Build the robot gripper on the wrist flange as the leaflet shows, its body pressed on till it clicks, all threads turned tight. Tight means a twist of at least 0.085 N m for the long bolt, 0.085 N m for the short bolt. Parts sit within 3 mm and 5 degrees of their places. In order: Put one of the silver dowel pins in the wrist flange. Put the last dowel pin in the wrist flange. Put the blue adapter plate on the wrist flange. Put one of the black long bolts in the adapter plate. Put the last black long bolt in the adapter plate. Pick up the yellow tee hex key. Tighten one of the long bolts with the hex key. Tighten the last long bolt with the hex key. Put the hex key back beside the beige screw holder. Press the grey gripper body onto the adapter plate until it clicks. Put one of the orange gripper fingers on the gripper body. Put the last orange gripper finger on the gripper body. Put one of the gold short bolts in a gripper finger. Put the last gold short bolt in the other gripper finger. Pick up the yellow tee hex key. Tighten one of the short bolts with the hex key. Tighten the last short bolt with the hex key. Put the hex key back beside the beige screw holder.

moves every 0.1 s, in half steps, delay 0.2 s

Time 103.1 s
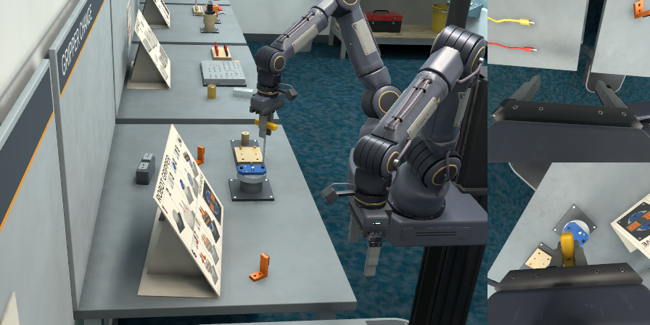C525 R530682679500600500430500428017e583586724 L575680520500600500489500599110e622582569

R503502503500622500500
R503502503500622500500
R502502501500620500500
R502502501500620500500
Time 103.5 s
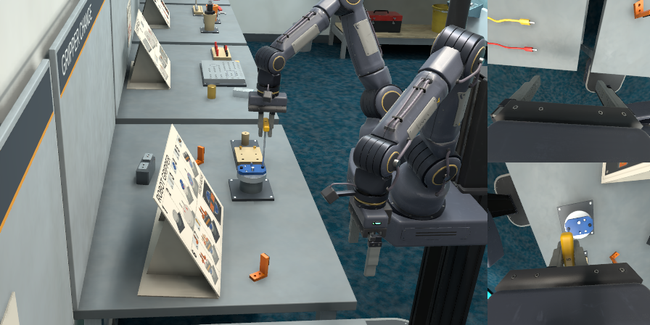C525 R530682679500600500400500509017e584584720 L575680520500600500489500599110e622582569

R503502503500620500500
R503502503499620502500
R503502503499622502500
R502502501500620500500
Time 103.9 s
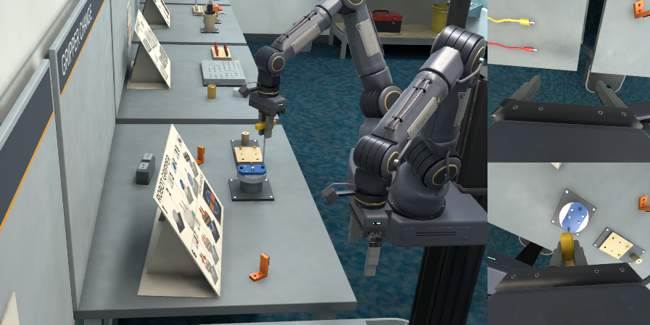C525 R530682679500600500444500583017e586583716 L575680520500600500489500599110e622582569

R502502501498620499500
R502502501500624500500
R502502501500624500500
R503502503499620502500
